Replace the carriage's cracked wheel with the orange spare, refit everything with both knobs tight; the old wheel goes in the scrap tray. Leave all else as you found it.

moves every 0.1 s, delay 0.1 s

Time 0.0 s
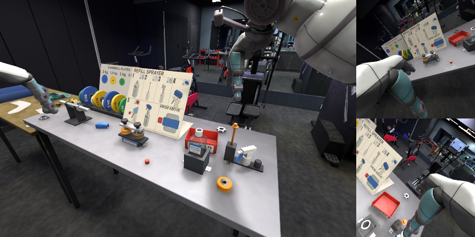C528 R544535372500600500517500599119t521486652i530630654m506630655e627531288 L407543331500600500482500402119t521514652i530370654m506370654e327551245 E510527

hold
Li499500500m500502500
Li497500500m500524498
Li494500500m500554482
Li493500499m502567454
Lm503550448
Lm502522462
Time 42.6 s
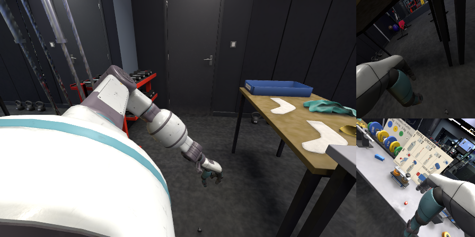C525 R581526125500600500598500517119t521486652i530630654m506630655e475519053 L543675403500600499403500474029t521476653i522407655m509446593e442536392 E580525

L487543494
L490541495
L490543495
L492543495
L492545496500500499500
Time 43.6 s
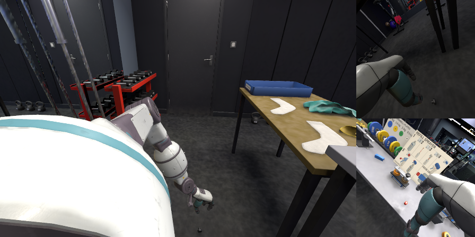C525 R581527125500600500598500517119t521486652i530630654m506630655e474519053 L535726399500600499403500474029t521476653i522407655m509446593e467567392 E580525

L500551500e529542489
L501537500
L500525500
L500519501
L501520501e502520492
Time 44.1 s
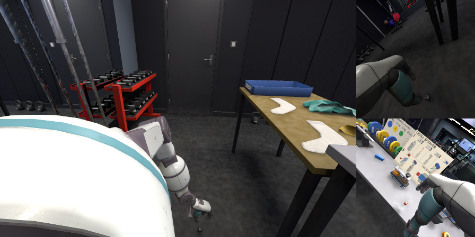C525 R581526125500600500598500517119t521486652i530630654m506630655e475519053 L535744399500600499403500474029t521476653i522407655m509446593e476582387 E580525

L501520500e492523491
L500518500e484523491
L500515500e480523491
L500513500e476523490
L499509501e480518491
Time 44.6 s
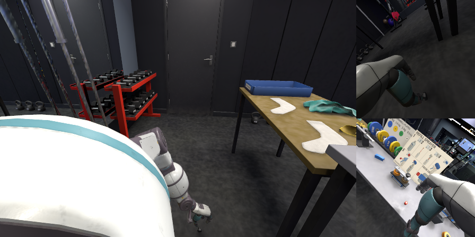C525 R581526125500600500598500517119t521486652i530630654m506630655e475519053 L535753399500600499403499474029t521476653i522407655m509446593e469594382 E580525

Le489509495
L500500502
hold
hold
L500501499504501500500
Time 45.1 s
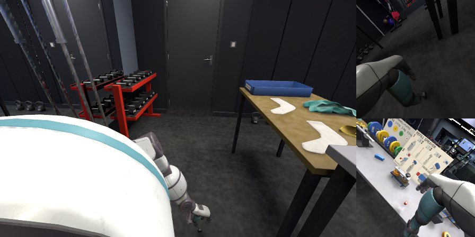C525 R581526125500600500598500517119t521486652i530630654m506630655e475519053 L535754399500600500403500474029t521476653i522407655m509446593e466597381 E580525

L500503497509503501500t501492499i501508499m500500498e503500500
L499505496514505501500t500498500i500503500m499500500
L499506496516506502500t501493499i501507499m500500499
L497506496517506502500t500502501i500499501m500500501
L498506497517506502500t500501500i500499500
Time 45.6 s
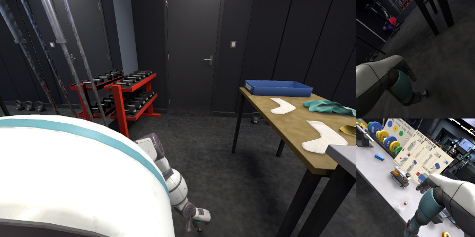C525 R581526125500600500598500517119t521486652i530630654m506630655e475519053 L535756398499598522402503483021t522471653i522413654m509446592e468598380 E580525

L497506497517506502500
L497506497517506502500e509510494
L497507496518506502500e509512493
L499507496518506502500
L498507496517506502500
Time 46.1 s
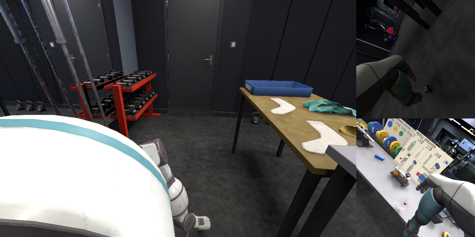C525 R581526125500600500598500517119t521486652i530630654m506630655e475519053 L533759398500586550400503495024t522473653i522411654m509446593e472603377 E580525

L498507496517506502500
L497507496517506501500
L497508496517506501500
L497506497515505501500
hold
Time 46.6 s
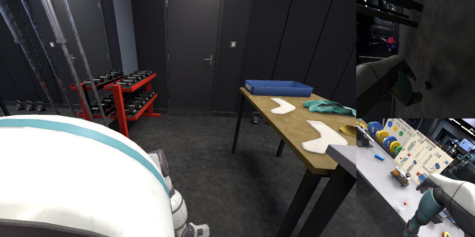C525 R581526125500600500598500517119t521486652i530630654m506630655e475519053 L532761397505569573400501506024t522473653i522411654m509446593e473613371 E580525

L500501499503501501500
hold
hold
L500507501
L500515501e507512490
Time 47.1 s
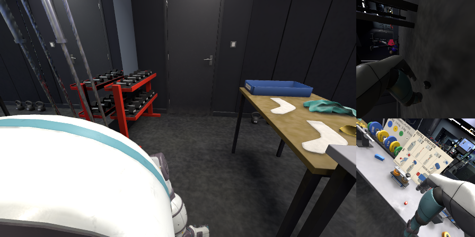C525 R581526125500600500598500517119t521486652i530630654m506630655e475519053 L532762397505567574400500507024t522473653i522411654m509446593e474614370 E580525

L500519500
L501518500
L500514500499500500500
L500511500
hold
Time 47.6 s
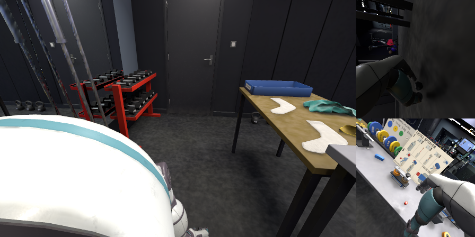C525 R581526125500600500598500517119t521486652i530630654m506630655e475519053 L532771398505567574400500507024t522473653i522411654m509446593e476621363 E580525

hold
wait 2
Lt500499500i500501500
Lt500496500i500504500
hold
Li500504500
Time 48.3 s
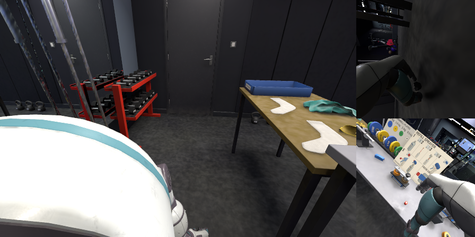C525 R581526125500600500598500517119t521486652i530630654m506630655e475519053 L532771397505567574400500507020t522470653i522414654m509446593e476622363 E580525

Lt499497500i500504500
Li500504500
Lt500497500i501504500
Lt500497500i500504500
Lt500497500i500504500
